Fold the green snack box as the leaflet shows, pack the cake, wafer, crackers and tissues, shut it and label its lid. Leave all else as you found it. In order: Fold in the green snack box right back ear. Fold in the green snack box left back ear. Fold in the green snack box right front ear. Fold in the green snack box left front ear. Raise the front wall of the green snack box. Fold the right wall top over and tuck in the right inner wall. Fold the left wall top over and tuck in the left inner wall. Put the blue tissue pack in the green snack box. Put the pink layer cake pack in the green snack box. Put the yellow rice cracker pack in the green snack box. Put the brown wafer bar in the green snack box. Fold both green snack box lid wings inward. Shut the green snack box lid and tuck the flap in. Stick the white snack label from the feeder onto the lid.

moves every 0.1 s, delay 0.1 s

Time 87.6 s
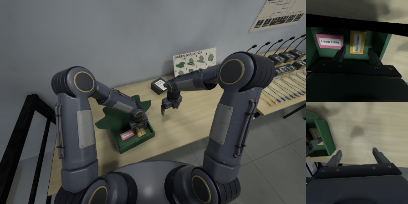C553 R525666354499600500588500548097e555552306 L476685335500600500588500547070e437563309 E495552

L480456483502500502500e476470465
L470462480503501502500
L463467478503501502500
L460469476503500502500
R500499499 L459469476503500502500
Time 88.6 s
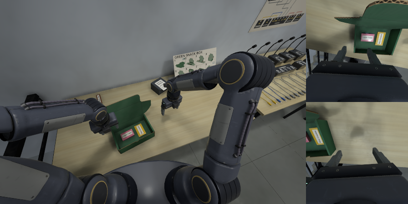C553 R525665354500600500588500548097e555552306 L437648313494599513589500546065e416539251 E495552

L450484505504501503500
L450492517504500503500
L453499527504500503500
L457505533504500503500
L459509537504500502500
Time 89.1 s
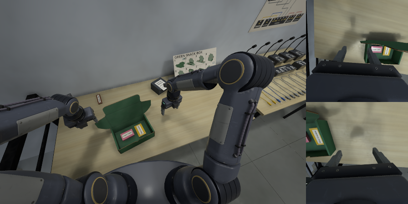C553 R525666354500600500588500548097e555552306 L411645323489597521589500545065e415539249 E495552

L460510539505500502500
L460510539505500503500
L460510539504500503500
L461511539504500502500
L461511540505500502500
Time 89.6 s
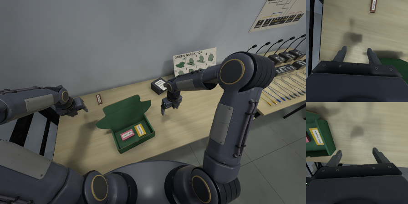C553 R525665354500600500588500548097e555552306 L389651345486595528589500545065e408546268 E495552

L464512540505500503500
L470515543505501503500
L478518546505501502500
L489523548505500502500
L501527549505500503500e497531541
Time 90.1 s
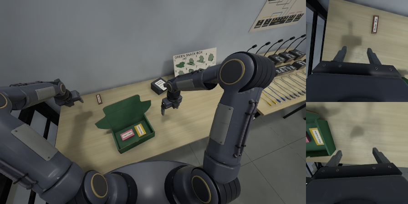C553 R526665354500600500588500548097e555552306 L374659366483592535590499544065e402556282 E495552

L513528547505500503500
L520529544505500503500
L525529542505501502500
L526528540504501502500
L522523533504500502500
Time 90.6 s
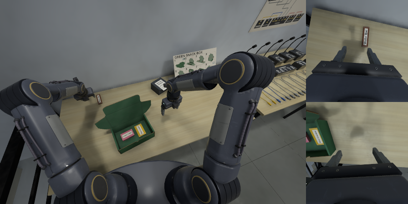C553 R526666354500600500588500548097e555552305 L382675390480589542590500543065e405572303 E495552

L519519526
L511510513502500501500
L506503504
hold
hold
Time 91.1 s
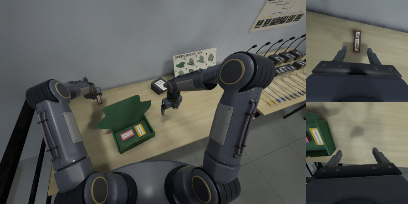C553 R526666354500600500588500548097e555552305 L388681399478587545590500543065e411581312 E495552

L499509504500500500494
L496519509
L494527513
L494531515
L495530514501500500490
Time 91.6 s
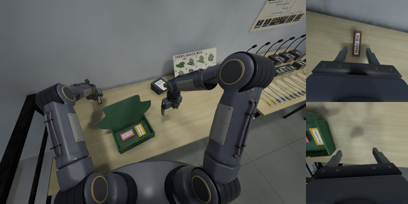C553 R526666354500600500588500548097e555552305 L386693405478587544590500543059e410593317 E495552

L495524511
L496516508
L497510505
L499504502
hold
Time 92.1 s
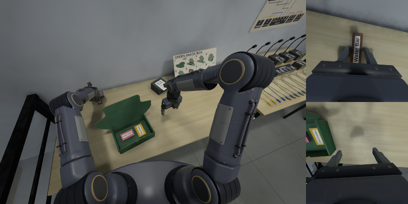C553 R526666354500600500588500548097e555552305 L383701409478587545590500544049e409604320 E495552

hold
L501499499500500500477
hold
hold
hold
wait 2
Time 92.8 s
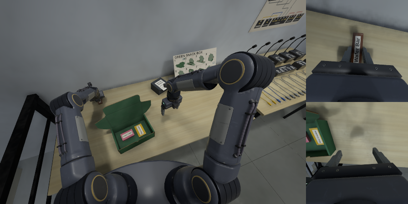C553 R526666354500600500588500548097e555552305 L384702409478587545590500544033e409605320 E495552

L500497499
L500492499500500500492
L501484499
L501471500
L501460500
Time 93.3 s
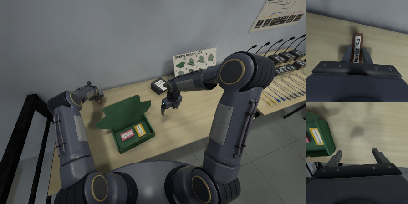C553 R526666354500600500588500548097e555552305 L383695409478587545590500544033e409599319 E495552

L501456499
L501462498
L501476499
L501492499
hold
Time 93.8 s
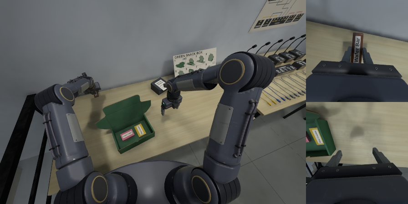C553 R526666354500600500588500548097e555552306 L384679409478587545590500543033e409589316 E495552

hold
L496492490498500499500
L492484480495500498500
L487476469493500496500
L484472461491500495500e480478475
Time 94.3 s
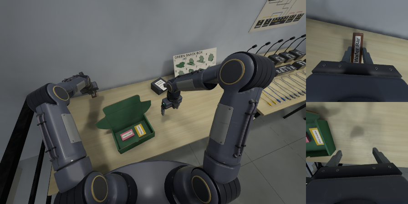C553 R526666354500600500588500548097e555552305 L380674401481590539590500544033e405583310 E495552

L482469457489500495500e481479473
L482468456489500495500
L483467456489500494500
L483468457489500494500
L483468456489499495500
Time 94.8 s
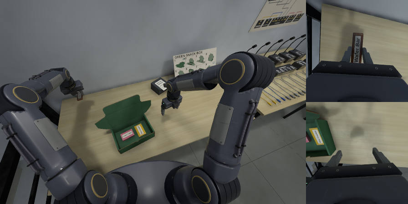C553 R526666354500600500588500548097e555552306 L370656378490597521590499543033e398571296 E495552

L485467455488499495500
L493467452487500494500
L501469451487500494500
L515474453491499496500
L526478455
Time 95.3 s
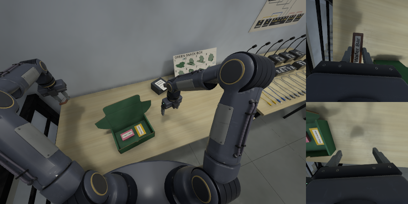C553 R526666354500600500588500548097e555552306 L368641356499600502590500544033e397563286 E495552

L536484461
L542489466
L546492468
L547492469
L547492470
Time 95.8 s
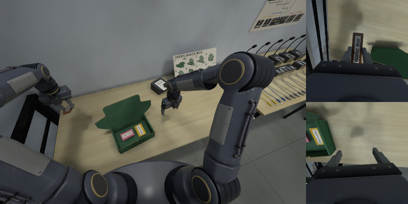C553 R526666354500600500588500548097e555552306 L391634335499600501589500545033e408545264 E495552

L547493470
L547493470
L547493469499499499500
L548494470
L548496472
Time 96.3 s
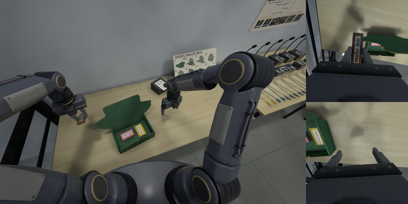C553 R525666354500600500588500548097e555552306 L413631320500600500589500546033e414540250 E495552

L550502476500500500500
L549509484501500500500
L548518494506500502500
L545525504510499505500
L541531512512499506500
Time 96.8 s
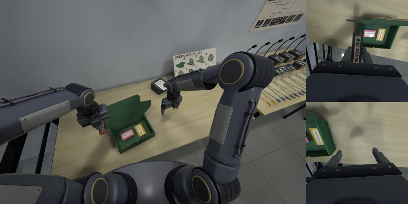C553 R525666354500600500588500548097e555552306 L440637312496600506589501546033e417539245 E495552

L537534518512500505500
L534535521511500505500e507510563
L534536522511500505500
L534536521511500504500
L534537521511500505500
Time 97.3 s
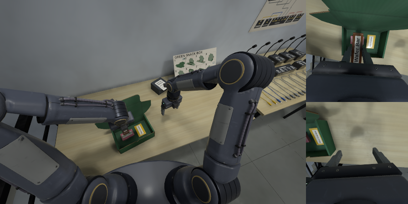C553 R525666354500600500588500548097e555552306 L459656323485596526588501547033e420543274 E495552

L534536522511500505500
L532534521511500505500
L526528517510500504500
L519520513507500503500e531522525
L509510507504500502500
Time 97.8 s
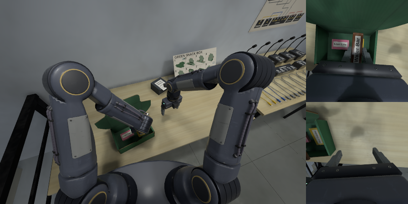C553 R525666354499600500588500548097e554552306 L476675334477587543588500547033e448557304 E495552

hold
hold
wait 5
L499499499
hold
hold
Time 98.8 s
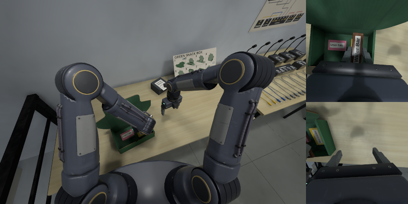C553 R525666354500600500588500548097e555552306 L477676334476587544588500547033e450558305 E495552

hold
L497511504
L495522509
L494529509
L495531507
L497530503
